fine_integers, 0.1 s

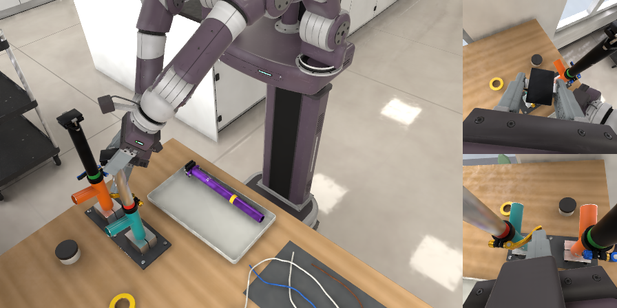R 649 -8 176, 74 19 -65, 25 -97 0, 0. L 662 59 337, 53 -43 -73, -63 -77 0, 48. Base. Camera 899 632 899, -52 -49 -70, -67 74 -3
64933,-838,17608,-27377,-3492,-12651,0,66193,5866,33703,25593,-9154,10038,4783,0,0,0

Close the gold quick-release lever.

66264,-194,17653,-27113,-3929,-12651,0,65997,5803,33759,25590,-9166,9979,3773,8,0,0
